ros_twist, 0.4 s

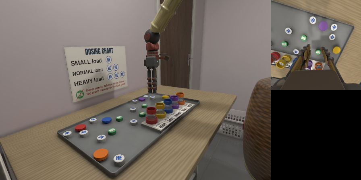R 633 51 103, -1 -1 -100, 39 -92 0, 43. Camera 108 681 316, 71 -66 -26, -69 -72 -5

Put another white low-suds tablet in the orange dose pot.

twist: {linear: {x: 0.184, y: 0.094, z: -0.063}, angular: {x: 0.00, y: 0.00, z: 0.20}}
gripper: {position: 0.043}
